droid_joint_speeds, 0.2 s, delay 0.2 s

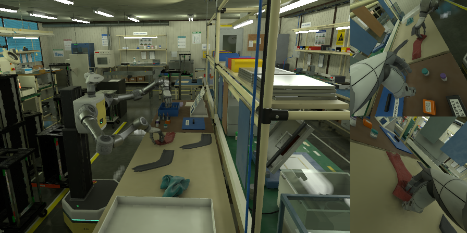R joints 44 60 -51 130 41 -60 44, 599 -148 821, 15 10 -98, 81 56 18, 33, tips 15 27 134, 25 75 135, 6 76 135, -11 76 131. L joints 58 70 -26 97 108 -86 -27, 634 340 991, 0 0 -100, -37 93 0, 44, tips 14 -21 134, 25 -81 135, 6 -81 135, -11 -82 131. Torso joints 571. Base. Camera 848 -2064 1560, -5 96 -27, 100 5 -1

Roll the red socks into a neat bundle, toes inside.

[-0.06, -0.02, 0.03, -0.01, -0.08, 0.09, 0.01, 0.79, 0.001, 0.009, 0.000, 0.000, -0.014, 0.000, 0.000, -0.013, 0.000, 0.000, -0.012, 0.000, 0.00, 0.00, 0.00, 0.00, 0.00, 0.00, 0.00, 0.57, 0.000, 0.000, 0.000, 0.000, 0.000, 0.000, 0.000, 0.000, 0.000, 0.000, 0.000, 0.000, -0.001, 0.000, 0.000, 0.00]
